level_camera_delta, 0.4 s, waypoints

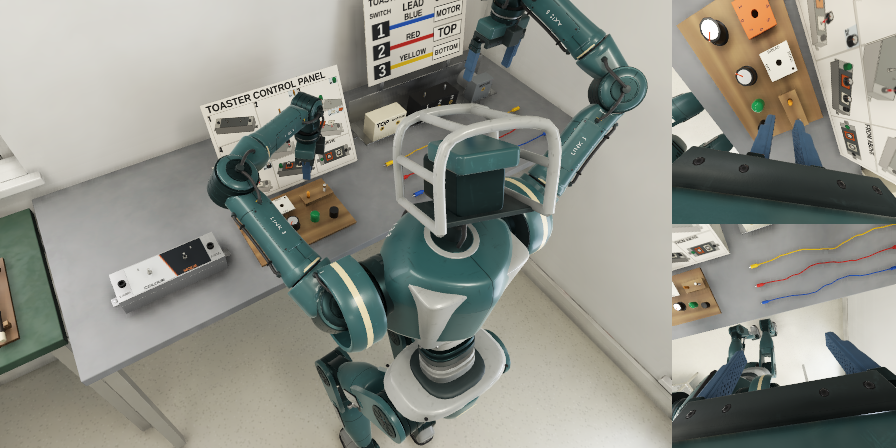R 376 585 936, 0 100 0, 86 0 51, 110. L -46 872 870, 0 100 0, 9 0 100, 26. Base. Camera 1016, 3 78 62, 100 -4 0

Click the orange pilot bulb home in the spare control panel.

R500500500 L495568506500479500500 B500500500
